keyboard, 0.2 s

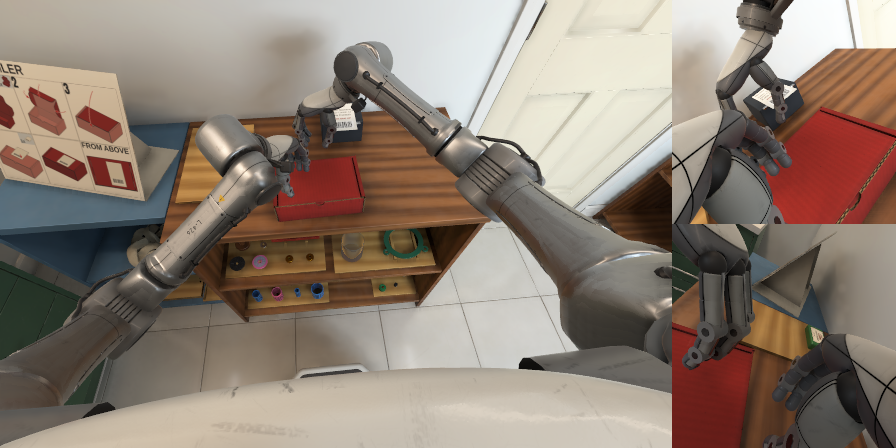R -53 536 586, -7 99 -9, -98 -5 20, 33, tips 14 25 134, 25 74 136, 6 74 135, -12 75 131. L -89 523 451, 18 98 0, -26 5 -97, 60, tips 12 -13 134, 25 -88 135, 7 -89 135, -11 -89 131. Base. Camera 637, 0 85 53, 100 0 0

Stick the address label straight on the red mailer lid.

R> d12 r8 w2 i4 e10 j3 x4 thumb 0 2 0 index 0 -1 0 middle 0 -1 0 L> a13 r9 w6 k2 e7 j2
